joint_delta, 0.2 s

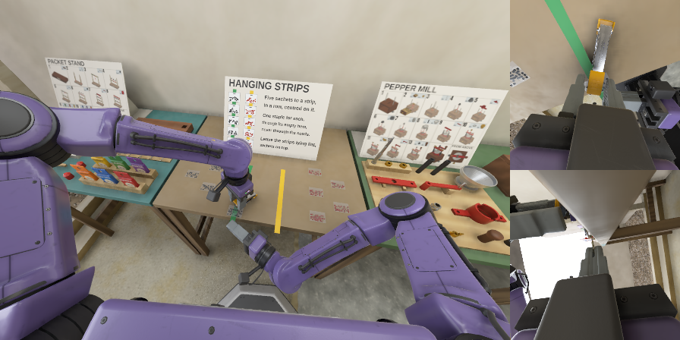R joints 76 24 50 127 -75 78 6, 340 95 762, 59 81 0, 0 0 -100, 2. L joints 126 26 55 114 -41 -79 49, 409 82 804, -5 5 -100, -70 -72 0, 32. Torso joints 593. Base. Camera 127 5 1305, 64 4 -76, 7 -100 0

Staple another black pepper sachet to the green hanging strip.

R500500500500500500500499 L506502503500509493500500 B500500500
